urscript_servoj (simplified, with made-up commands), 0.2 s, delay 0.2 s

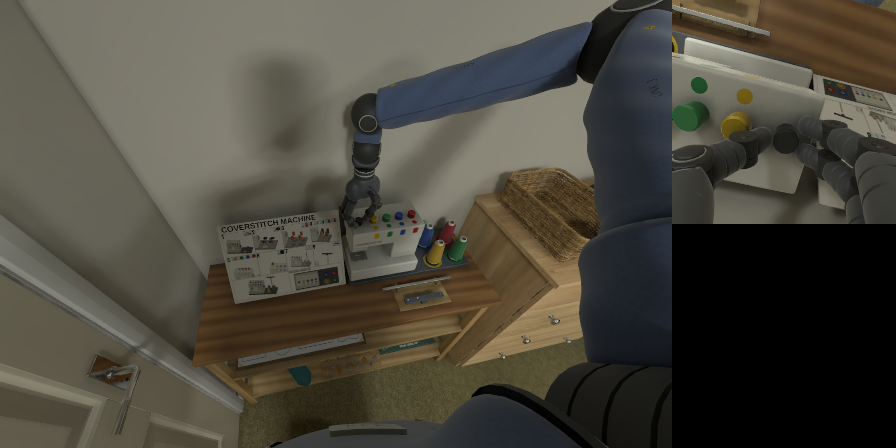R joints 110 40 -122 110 -67 7 59, 721 -236 274, 0 0 -100, -16 99 0, 24, tips 0 -23 176, 15 23 178, -15 23 178. Torso joints 818. Base. Camera 137 -24 876, 68 -15 -71, -22 -98 0
servoj([1.9128, 0.6916, -2.1328, 1.9262, -1.1646, 0.1278, 1.0266])
rq_move(215)
set_thumb([0.000, -0.023, 0.176])
set_index([0.015, 0.023, 0.178])
set_middle([-0.015, 0.023, 0.178])
set_torso([0.818])
set_base([0.000, 0.000, 0.0000])

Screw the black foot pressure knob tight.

servoj([1.9605, 0.6637, -2.2094, 1.9260, -1.1016, 0.1504, 0.2414])
rq_move(212)
set_thumb([0.000, -0.025, 0.177])
set_base([0.000, 0.000, -0.0001])
